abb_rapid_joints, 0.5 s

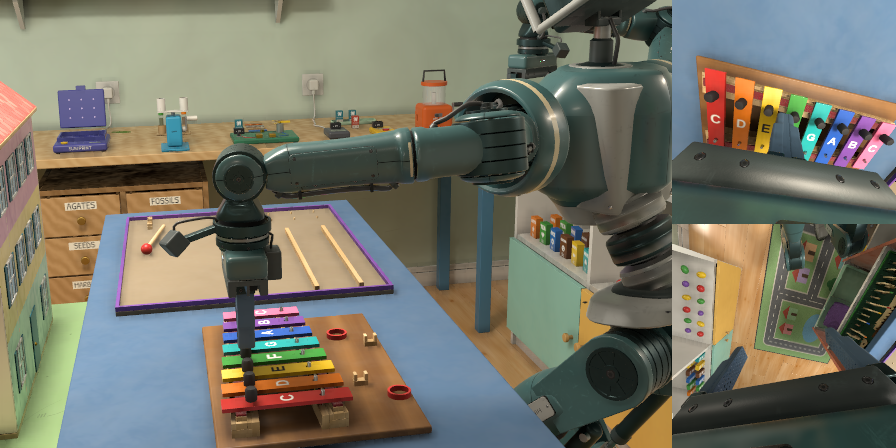R joints 138 59 -110 120 -59 97 -121, 339 -241 229, 0 0 -100, 0 100 0, 110. L joints 76 129 -86 79 -80 85 8, 51 726 80, 1 0 -100, 86 -52 1, 0. Torso joints 248. Base. Camera -797 1327 505, 72 -64 -26, -67 -74 -2
T_ROB_R: MoveAbsJ [138.2,59.3,-110.3,120.4,-58.7,97.3,-121.2], vmax, fine, tool0;
T_ROB_R: g_MoveTo 110.0;
T_ROB_L: MoveAbsJ [76.2,129.5,-85.7,78.8,-79.7,84.8,8.1], vmax, fine, tool0;
T_ROB_L: g_MoveTo 0.0;
Set_torso [248.3];
Set_base [0.0,0.0,0.0];

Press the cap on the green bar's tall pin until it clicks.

T_ROB_R: MoveAbsJ [138.1,58.9,-110.3,120.5,-58.7,97.1,-120.9], vmax, fine, tool0;
T_ROB_L: MoveAbsJ [78.2,128.4,-88.9,80.8,-80.6,82.8,10.8], vmax, fine, tool0;
